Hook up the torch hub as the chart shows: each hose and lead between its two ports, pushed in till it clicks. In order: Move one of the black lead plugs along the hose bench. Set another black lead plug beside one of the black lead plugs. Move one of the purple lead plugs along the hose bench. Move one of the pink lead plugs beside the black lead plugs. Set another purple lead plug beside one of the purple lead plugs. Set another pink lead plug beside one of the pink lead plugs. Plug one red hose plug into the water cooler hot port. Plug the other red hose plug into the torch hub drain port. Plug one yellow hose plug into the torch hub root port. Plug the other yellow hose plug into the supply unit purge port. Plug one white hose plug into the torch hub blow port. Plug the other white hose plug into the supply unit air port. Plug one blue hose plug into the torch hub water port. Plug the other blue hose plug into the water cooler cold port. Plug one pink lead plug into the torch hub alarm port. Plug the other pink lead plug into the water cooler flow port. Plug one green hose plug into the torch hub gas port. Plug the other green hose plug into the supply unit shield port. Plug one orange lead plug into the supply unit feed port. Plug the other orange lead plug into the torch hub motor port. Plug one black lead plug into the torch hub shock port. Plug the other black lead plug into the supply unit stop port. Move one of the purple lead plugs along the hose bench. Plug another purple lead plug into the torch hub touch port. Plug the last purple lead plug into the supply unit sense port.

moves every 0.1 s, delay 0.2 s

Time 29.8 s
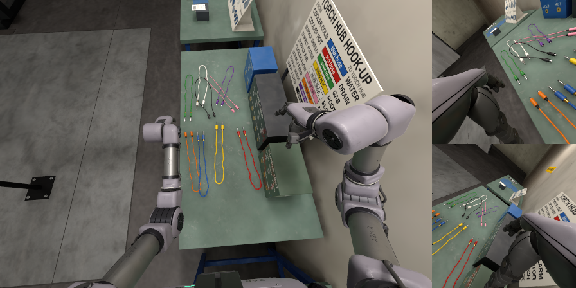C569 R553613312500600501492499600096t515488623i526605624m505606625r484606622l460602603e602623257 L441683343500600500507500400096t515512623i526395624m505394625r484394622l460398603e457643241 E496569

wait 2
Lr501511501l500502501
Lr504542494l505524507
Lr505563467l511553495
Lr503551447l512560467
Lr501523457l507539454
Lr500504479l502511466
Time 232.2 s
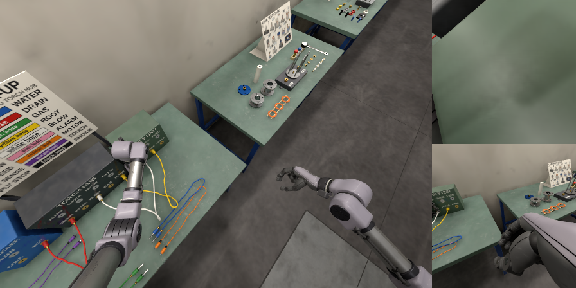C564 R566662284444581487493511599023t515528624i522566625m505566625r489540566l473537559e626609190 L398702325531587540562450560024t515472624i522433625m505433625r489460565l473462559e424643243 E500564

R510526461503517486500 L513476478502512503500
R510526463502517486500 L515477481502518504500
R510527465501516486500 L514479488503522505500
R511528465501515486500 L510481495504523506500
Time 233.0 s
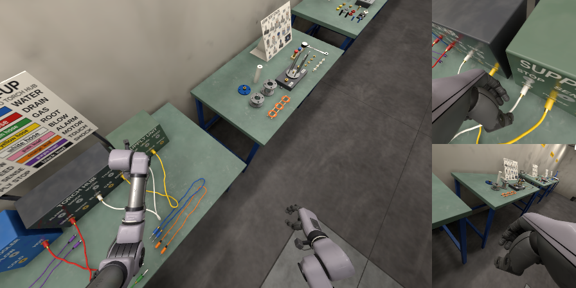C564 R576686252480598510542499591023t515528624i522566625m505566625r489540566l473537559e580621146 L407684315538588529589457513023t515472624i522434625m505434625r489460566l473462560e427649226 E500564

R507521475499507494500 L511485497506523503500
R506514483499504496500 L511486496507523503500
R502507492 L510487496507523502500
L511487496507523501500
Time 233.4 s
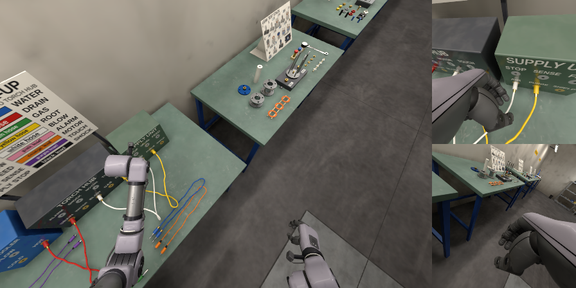C564 R579693243489599510549497587023t515528624i522566625m505566625r489540566l473537559e569618140 L411678314542588524591462482023t515472624i522434625m505434625r489460566l473462560e427650219 E500564

L511486497507524500500
L511486496508524500500
L510486496508523499500
L511487495508523499500
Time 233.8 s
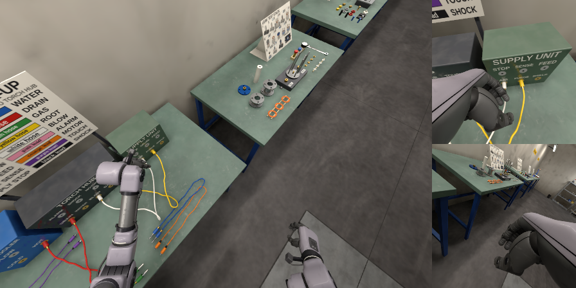C564 R579694242489599510549497587023t515528624i522566625m505566625r489540566l473537559e568618140 L416673312548586518579467448023t515472624i522434625m505434625r489460566l473462560e421650212 E500564

L510487496507523498500
L511486496507523497500
R500500500 L510486496506523496500
L511486496506523496500
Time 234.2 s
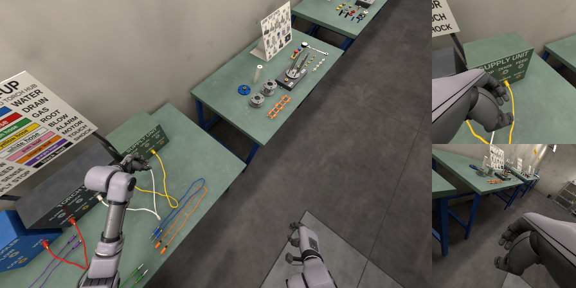C564 R579694242489599510549497587023t515528624i522566625m505566625r489540566l473537559e568618140 L421667310554584509556473422023t515472624i522434625m505434625r489460566l473462560e409646207 E500564

L511485497506522495500
L511485497506522494500
L511485496505522494500
L512484496504522494500
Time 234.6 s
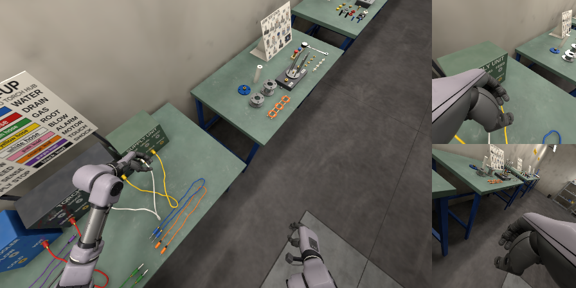C564 R579694242489599510549497587023t515528624i522566625m505566625r489540566l473537559e569618140 L426661307560580497525478406023t515472624i522434625m505434625r489460566l473462560e395638206 E500564

L514483497504522494500
L514482497503521493500
L514482496502519494500
L513483496502516494500
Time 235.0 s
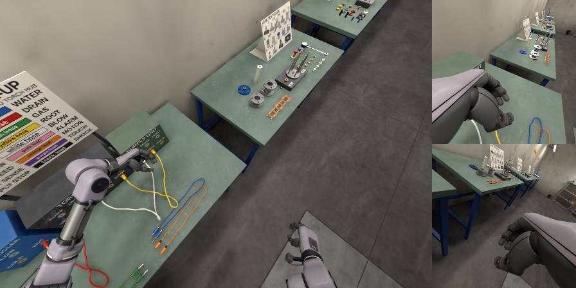C564 R579694242489599510549497587023t515528624i522566625m505566625r489540566l473537559e568618140 L432654305563576482493483402023t515472624i522434625m505434625r489460566l473462560e386632210 E500564

L511486497501512496500
L507491497500507497500
L504495498
L501498500500501499500
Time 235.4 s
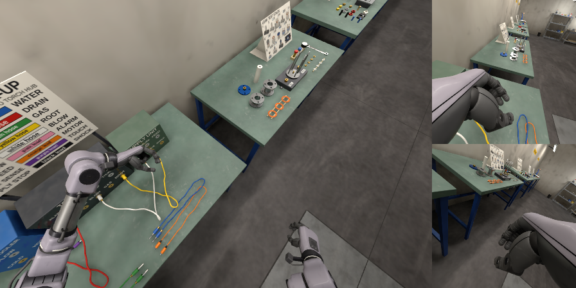C564 R579694242489599510549497587023t515528624i522566625m505566625r489540566l473537559e568618140 L437648303563572472474486404023t515472624i522434625m505434625r489460566l473462560e384630214 E500564

hold
hold
hold
B499501504
